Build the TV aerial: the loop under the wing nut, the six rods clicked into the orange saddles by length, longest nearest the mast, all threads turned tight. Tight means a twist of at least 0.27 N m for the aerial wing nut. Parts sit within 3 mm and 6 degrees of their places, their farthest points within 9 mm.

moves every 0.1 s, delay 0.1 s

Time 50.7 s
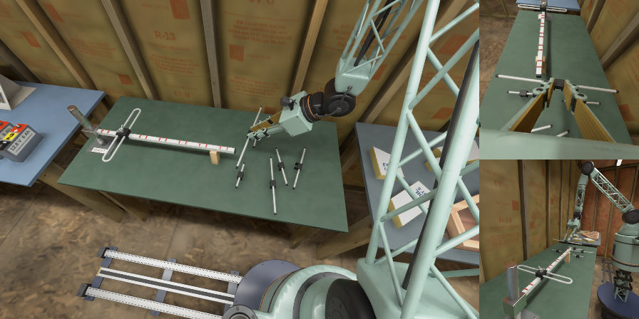C557 R512658390434572522531500595027e564480351

R442488504
R442488505501498501500
R442488505
R442489505501498502500
R442489505
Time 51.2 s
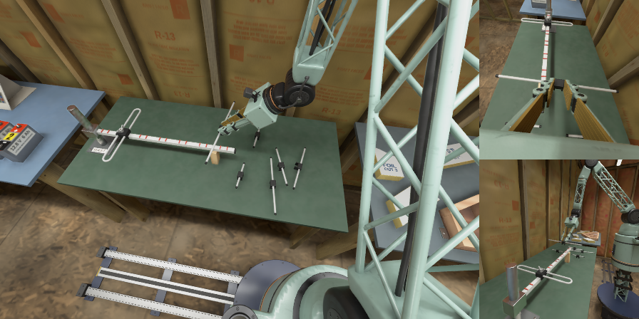C557 R482652392433572520529500596027e540477346

R442489505501498502500
R442490505
R441490505500499501500
R441490505501499501500
R442490506501498501500
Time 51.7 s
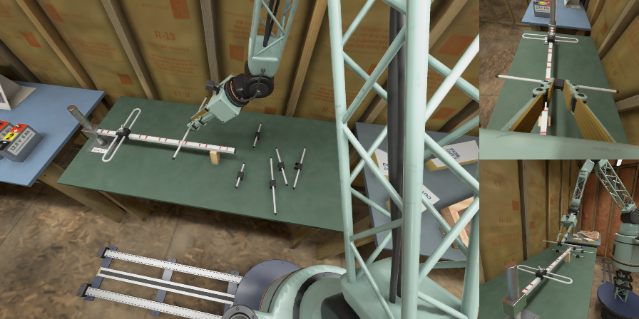C557 R453647394433572518526500597027e521475340

R441491506
R442492506500499502500
R441492505501499502500
R441492506501498502500
R441493506
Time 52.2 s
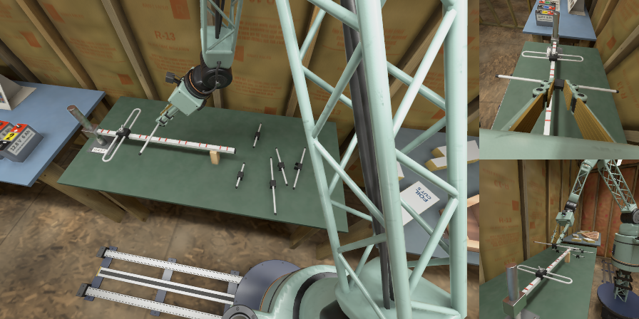C557 R422643396432572516523500597027e504478335

R442494507501499501500
R441496506501499501500
R441496507501499501500
R440498507501499502500
R441500507501499502500
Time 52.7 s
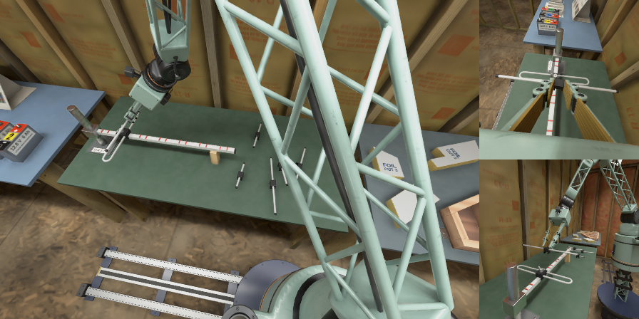C557 R392641399432572513520500598027e488484332

R441505507501499502500
R443511507501499502500
R448520507
R456528506501499502500
R470534505
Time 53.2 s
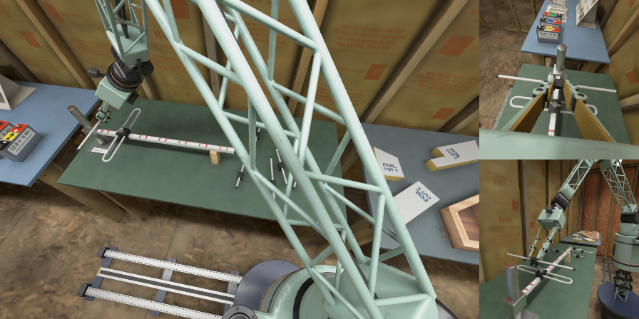C557 R364647401432572511517501599027e471498334

R482536504
R492528503
R498520503
R501511502
hold
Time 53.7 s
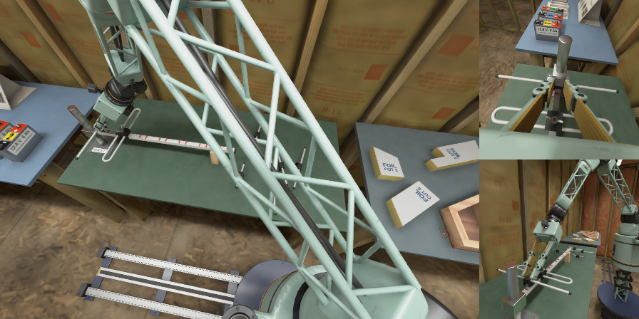C557 R357661402430571512517500599027e465508339

hold
hold
R501501499
R501503498501501501500
R501507498
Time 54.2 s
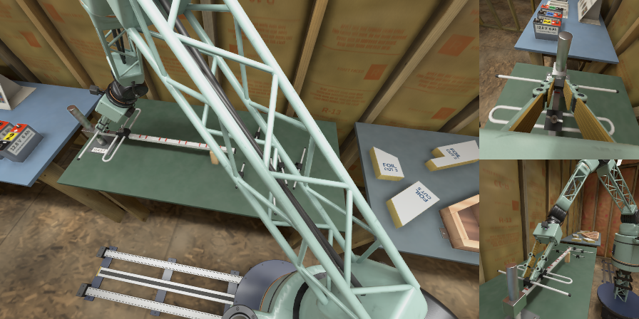C557 R357661402430571512517500599027e465508339

R500510499
R500510500
R500508500
R500509500
R500510500
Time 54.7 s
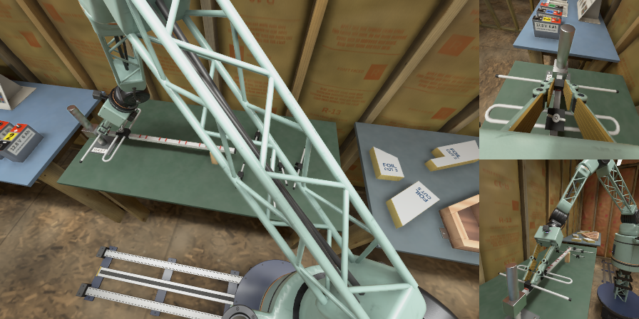C557 R357665402430570513518499598027e464510340

R500515500
R499518501
R499519501
R499521500500500497500
hold
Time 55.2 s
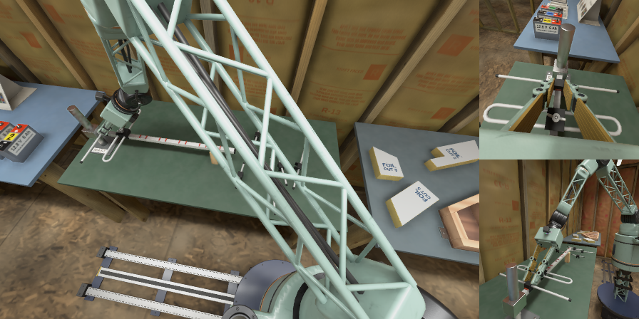C557 R357666402428568513517499599027e463512342

hold
R499513500
R500507500
R500502500
R500498500
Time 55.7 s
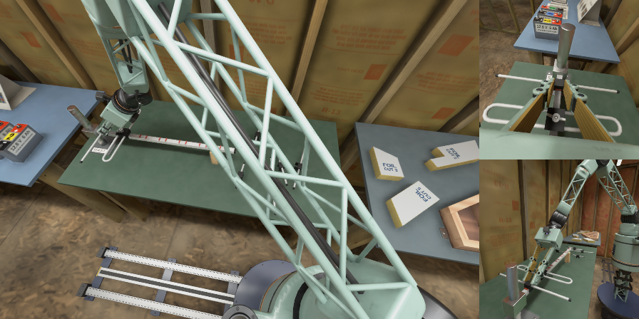C557 R357666402428569513517500599027e464511341

R500497500
hold
hold
R501498500500500500515
R501500500
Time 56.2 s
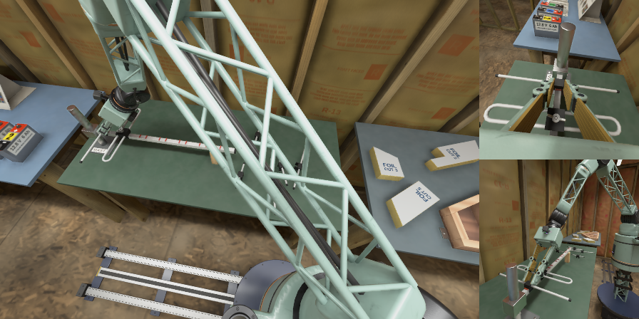C557 R357666401430570512517500599027e464511340

hold
R500501500
hold
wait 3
R502493500
R505484499
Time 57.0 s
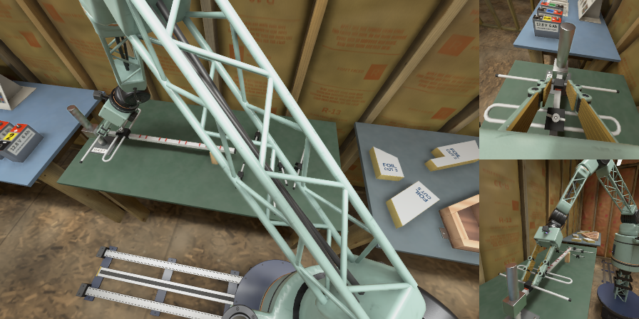C557 R358665402430570512517500599042e464510340

R511472497
R517467494500498501500
R527466488500497501500
R536471483500496501500
R544481477500496501500
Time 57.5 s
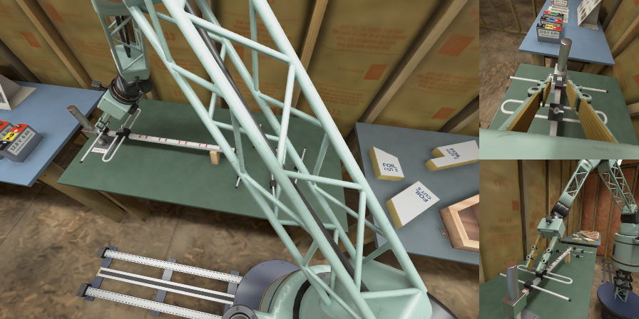C557 R367651398429569512515499599042e474495335

R549491475499496502500
R551501473499495502500
R551507473499495502500
R551512473498495501500
R551514473498495501500
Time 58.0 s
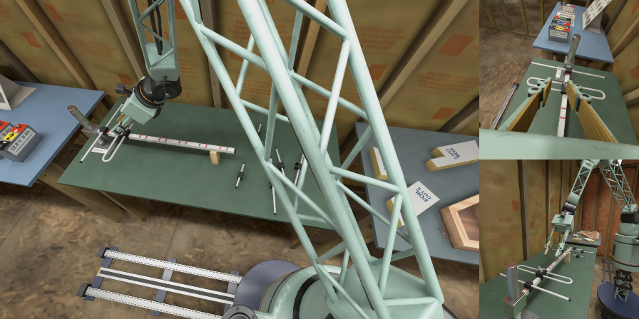C557 R392648386425566509510498599042e487487336

R551515473499495501500
R549515474499495501500
R543514477498495501500
R536512481
R526509486498497500500
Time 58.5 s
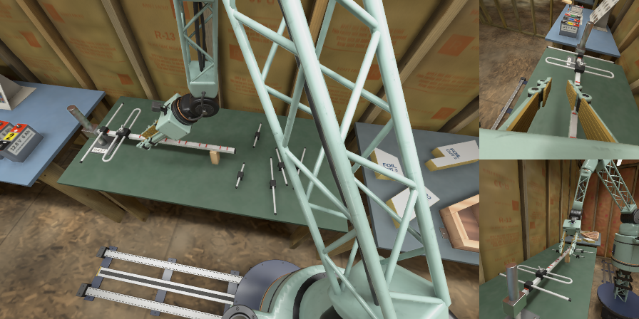C557 R416655373423564504504498600042e498487343

R517505490
R508503495
hold
hold
hold
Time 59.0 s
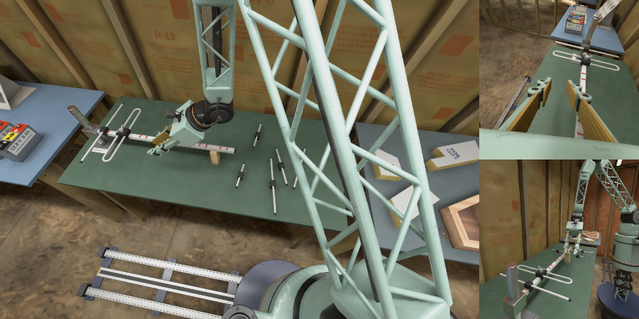C557 R422657370423564502502499600042e500488344

hold
B500496500
B500489500
B500480500
B500472500
